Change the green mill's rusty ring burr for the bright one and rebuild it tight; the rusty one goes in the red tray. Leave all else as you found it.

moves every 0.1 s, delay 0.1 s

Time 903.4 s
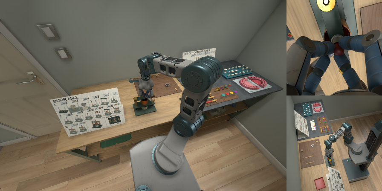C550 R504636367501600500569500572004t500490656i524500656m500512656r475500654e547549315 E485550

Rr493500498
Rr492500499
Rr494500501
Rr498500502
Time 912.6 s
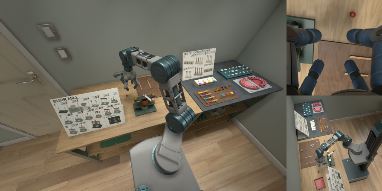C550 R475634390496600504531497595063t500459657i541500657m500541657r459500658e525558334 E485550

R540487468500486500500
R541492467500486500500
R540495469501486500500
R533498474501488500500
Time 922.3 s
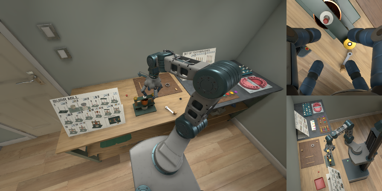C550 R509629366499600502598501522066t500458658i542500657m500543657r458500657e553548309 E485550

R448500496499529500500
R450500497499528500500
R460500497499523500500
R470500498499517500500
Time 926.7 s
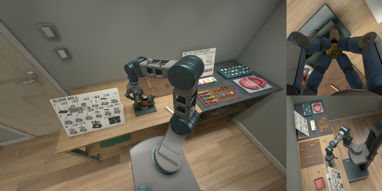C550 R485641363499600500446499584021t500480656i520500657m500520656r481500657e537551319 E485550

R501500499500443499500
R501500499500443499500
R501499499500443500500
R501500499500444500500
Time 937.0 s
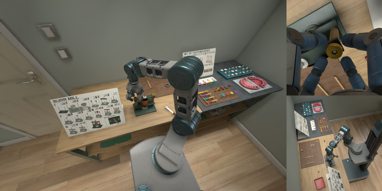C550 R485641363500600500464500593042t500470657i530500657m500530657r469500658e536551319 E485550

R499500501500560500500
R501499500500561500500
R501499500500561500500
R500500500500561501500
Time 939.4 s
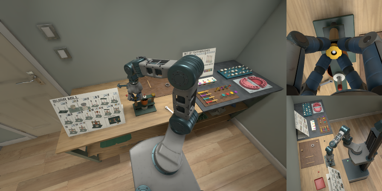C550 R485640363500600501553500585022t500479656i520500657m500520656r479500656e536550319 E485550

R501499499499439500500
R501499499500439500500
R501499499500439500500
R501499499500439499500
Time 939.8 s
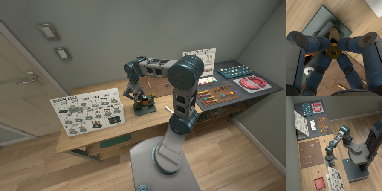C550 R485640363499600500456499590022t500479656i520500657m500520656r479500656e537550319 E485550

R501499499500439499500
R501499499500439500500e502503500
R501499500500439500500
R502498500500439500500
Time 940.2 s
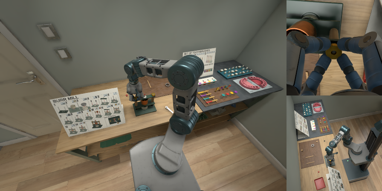C550 R485640363500600500402500522022t500479656i520500657m500520656r479500656e537551319 E485550

R501499500500439500500
R501499500500439500500
R501499500501439500500
R501499500501439500500
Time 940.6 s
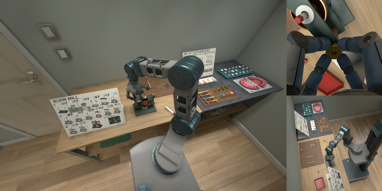C550 R485640363500600500422500437022t500479656i520500657m500520656r479500656e537551319 E485550

R501498500500439500500
R501499500500439500500
R501499500500439500500
R501498500501443500500
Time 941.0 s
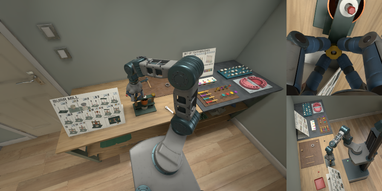C550 R485640363500600500500500400022t500479656i520500656m500520656r479500656e537551319 E485550

R500499500500464500500
R500499500500486500500
Ri485499492m500487494r515499493
hold
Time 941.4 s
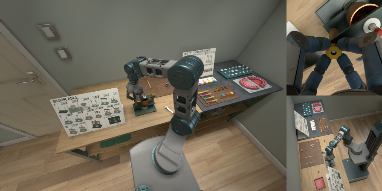C550 R485640363500600500543500410022t500479656i520500656m500520656r479500656e537551319 E485550

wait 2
R500498500i485499492r515499493
Ri485499492r515499493
Ri485499492r515499493
Ri485499492r515499493
R500498500i485499492r515499493
Ri485498492r515498493
R500498500500501500500t500505498i492499496m500493497r508499497
R500498500500502500500t500499500i499500500m500499500r500500499
R500498500500503500500t500498500i502500500m500502500r498500500
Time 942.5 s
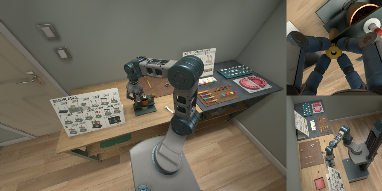C550 R485640363500600500541500409023t500478656i521500657m500520656r479500657e537551319 E485550

R500498500500504500500t500496500i504500500m500504500r496500500
R500499500500516500500t500494500i508500500m500507500r494500500
R500500500500538500500m500507500r494500500e503503499
R500501500500555500500t500496501
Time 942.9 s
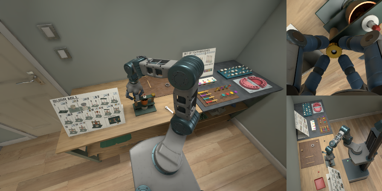C550 R485640363500600500524500403035t500473657i527500657m500526657r473500657e537551319 E485550

R501500499500561500500m500503501r497500501
R500500500500561500500
R500500500500561500500i501500500
R501500500500561500500
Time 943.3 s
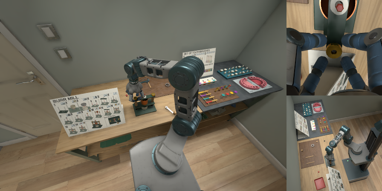C550 R485640363500600500441500420041t500470658i530500657m500530658r470500658e537551319 E485550

R500500500500561500500
R499500500499561500500
R500500500499561500500
R501500500500561500500
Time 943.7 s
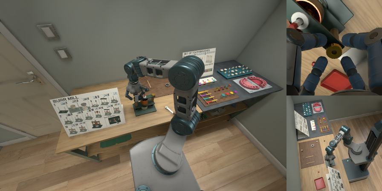C550 R485640363500600500400500496042t500470658i530500657m500530658r469500658e537551319 E485550

R500500500500561500500
R500500500500561500500e500503501
R500500500500561500500
R501500500500561500500
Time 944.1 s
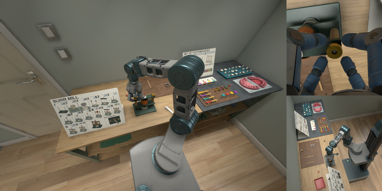C550 R485640363500600500435500576042t500470658i530500657m500530658r469500658e537551319 E485550

R500500500500561500500
R499500500500561500500
R500499500500561501500
R500500500500561501500
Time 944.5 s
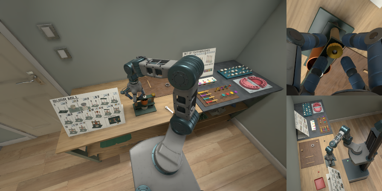C550 R485640363500600500518500598042t500470658i530500657m500530658r469500658e537550319 E485550

R500500500500561500500
R500500500500560500500
R500500500500561500500
R500500500500561500500e501502501
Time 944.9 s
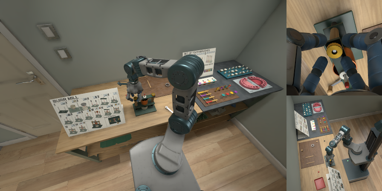C550 R485640363500600500582500557042t500470658i530500657m500530658r469500658e536550319 E485550

R500500500500561500500
R501500500500548500500
R500500500500524500500
hold
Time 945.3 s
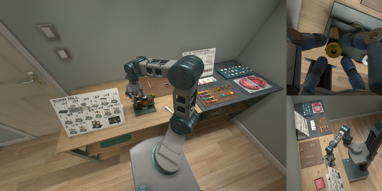C550 R485640363500600500597500474042t500470658i530500657m500530658r469500658e536550319 E485550

hold
R500499500
Rt500512500i489500500m500488500r512500500
R500500500500498500500
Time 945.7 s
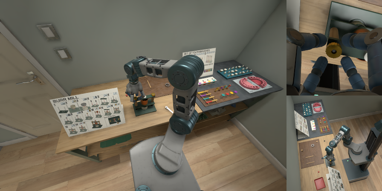C550 R485640363500600500596500473041t500470658i530500657m500530658r470500658e536550319 E485550

R500500500500497500500t500511500i488500500m500489500r512500500
R500500500500496500500t500502498i497500498m500496498r504500498
R501501500500483500500t500506495i492500495m500490494r509500494
R501501500500461500500t500511493i485500491m500484490r516500490
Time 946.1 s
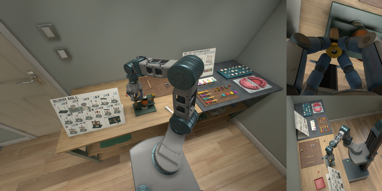C550 R485640363500600500598500479024t500478658i522500658m500521658r478500658e536550319 E485550

R500500500500445500500m500484491r516500491
R500499500500440500500
R500499500500439500500
R500499500500439500500
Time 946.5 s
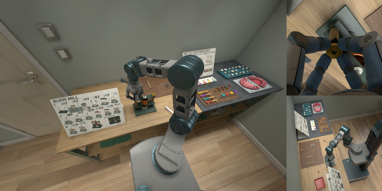C550 R485640363500600500584500554022t500479657i521500656m500520657r480500657e536550319 E485550

R500499500500439500500
R500499500500439500500
R500499499500439500500
R500499499500439500500
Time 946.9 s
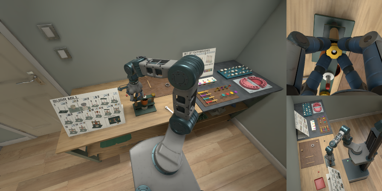C550 R485640363500600501511500599022t500479657i521500656m500520657r480500657e537550319 E485550

R500499500500438500500
R501499500500438500500e501503501
R501499499500439499500
R501499499500439499500
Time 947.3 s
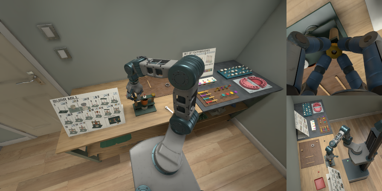C550 R485640363499600500429499570022t500479656i521500656m500520657r480500657e537551319 E485550

R500499500500439500500
R501499500500439500500
R501499500500439500500
R501499499500439500500
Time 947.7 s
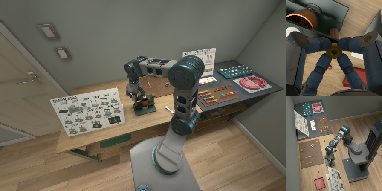C550 R485640363500600500401500488022t500479656i521500656m500520657r480500657e537551319 E485550

R501499499500439500500
R501499500501439500500
R500499500501439500500
R501499500500439500500
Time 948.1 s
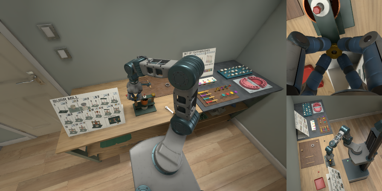C550 R485640363500600500447500415022t500479656i521500656m500520657r479500657e537551319 E485550

R501499500500439500500
R501499500501439500500
R501499500501452500500e502503499
R500499500500476500500
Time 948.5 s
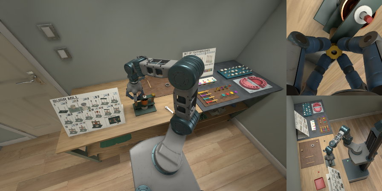C550 R485640363500600500531500405022t500479656i521500656m500520657r479500657e537551319 E485550

hold
hold
hold
R501499500500501500500t500505498i493499497m500492497r508499497
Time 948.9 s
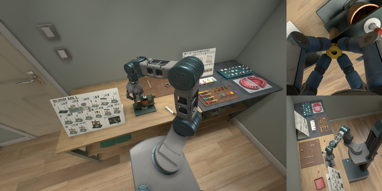C550 R485640363500600500542500409022t500479656i521500656m500520657r479500657e537552319 E485550

R501499500500502500500t500501500i501500500m500501500r501500500
R501499500500504500500t500498500i502500500m500502500r498500500
R501499500500508500500t500496500i504500500m500504500r496500500
R500500500500527500500t500493500i507500500m500507500r493500500
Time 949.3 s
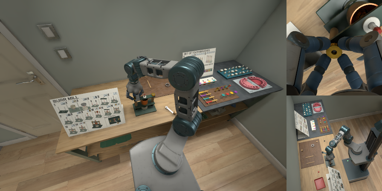C550 R485640363500600500538500407027t500477657i523500656m500523657r477500657e537552319 E485550

R500500500500548500500t500493500m500507500r492500500
R500500500500559500500i505500501r495500500
R500500500500560500500
R500500500500560500500
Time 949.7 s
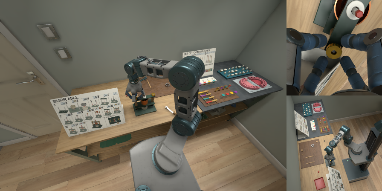C550 R485640363500600500471500404041t500470657i529500657m500529657r470500657e537551319 E485550

R499500500500561500500
R500500500499561500500
R500500500499560500500
R500500500500560500500e500504501
